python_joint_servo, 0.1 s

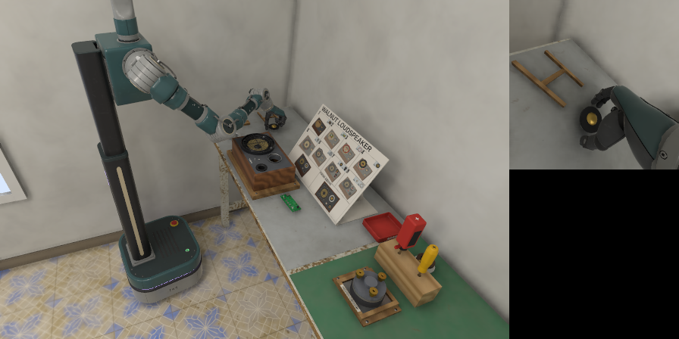R joints 42 13 -43 70 15 -65 35, 674 -45 28, 0 0 -100, 100 3 0, 68, tips 15 5 124, 24 88 126, 7 88 126, -10 41 66, -21 39 60. Torso joints 771. Base. Camera -160 -1270 898, 40 68 -62, 87 -49 3
arm.servo_j([0.726, 0.223, -0.744, 1.219, 0.258, -1.127, 0.615])
arm.gripper.move(0.068)
arm.move_thumb(0.015, 0.005, 0.124)
arm.move_index(0.024, 0.088, 0.126)
arm.move_middle(0.007, 0.088, 0.126)
arm.move_ring(-0.010, 0.041, 0.066)
arm.move_little(-0.021, 0.039, 0.060)
torso.move(0.771)
base.move(0.000, 0.000, 0.000)

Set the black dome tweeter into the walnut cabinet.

arm.servo_j([0.725, 0.224, -0.743, 1.222, 0.257, -1.129, 0.616])
arm.gripper.move(0.066)
arm.move_thumb(0.015, 0.008, 0.124)
arm.move_index(0.024, 0.086, 0.126)
arm.move_middle(0.007, 0.085, 0.126)
